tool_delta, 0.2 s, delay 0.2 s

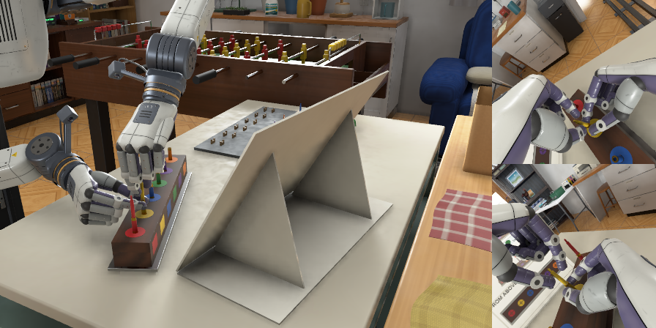R -183 375 706, 96 27 -4, -4 0 -100, 0, tips 15 37 124, 16 55 126, 7 45 63, -11 43 56, -22 42 51. L -175 340 704, 0 100 0, 34 0 94, 4, tips 15 -33 124, 16 -61 126, 6 -43 74, -10 -40 66, -22 -39 59. Base. Camera 448, 0 40 92, 100 0 0

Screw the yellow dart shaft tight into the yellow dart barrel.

R500500500t501509497i502490497m500500500r500500500l501499501 L500502501500500471499t500500500i500500500m500500500r500500500l501500499
